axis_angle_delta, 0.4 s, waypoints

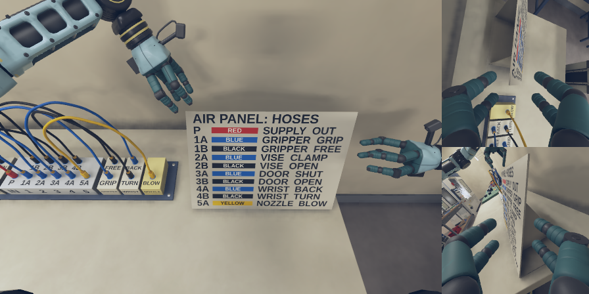R 429 -376 188, 17 97 -19, 85 -24 -46, 52, tips 19 -34 131, 19 34 131, -19 34 131, -19 -34 131. L 510 89 306, -28 -49 -82, -93 -8 36, 52, tips 19 34 131, 19 -34 131, -19 -34 131, -19 34 131. Base. Head 0 54. Camera 127 -2 647, 58 0 -81, 0 -100 0

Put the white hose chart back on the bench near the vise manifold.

right position: 1.2 0.9 -0.2; rotation: -0.66 -0.13 -0.74 0.4; gripper: 5.2; thumb: 0.0 0.0 -0.1; index: 0.0 0.0 0.0; middle: 0.0 0.1 0.0; ring: 0.0 0.0 0.0
left position: 0.0 -0.5 -0.8; rotation: 0.88 -0.14 0.46 0.2; gripper: 5.2; thumb: 0.0 0.0 0.0; index: 0.0 0.0 0.0; middle: 0.0 0.0 0.0; ring: 0.0 0.0 0.0
base: 0.0 0.0 0.0
